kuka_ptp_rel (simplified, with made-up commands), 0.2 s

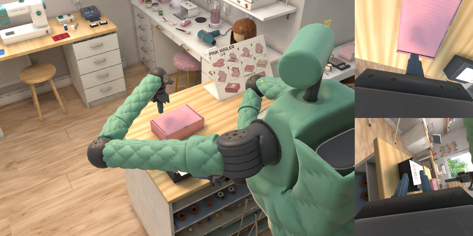R joints 70 4 -126 131 -24 -94 26, 393 225 89, 74 62 -27, 34 0 94, 30. L joints 67 42 -70 102 74 -97 -28, 785 195 162, 0 0 -100, -99 -10 0, 0. Torso joints 750. Base. Camera -520 751 1251, 70 -35 -63, -48 -88 -4

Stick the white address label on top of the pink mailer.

R: PTP_REL {A1 0.62, A2 -0.50, A3 0.51, A4 -1.78, A5 0.96, A6 1.76, A7 0.68}
L: PTP_REL {A1 0.05, A2 0.01, A3 0.03, A4 0.05, A5 0.04, A6 -0.06, A7 0.03}
SET_torso({t1 -0.8})
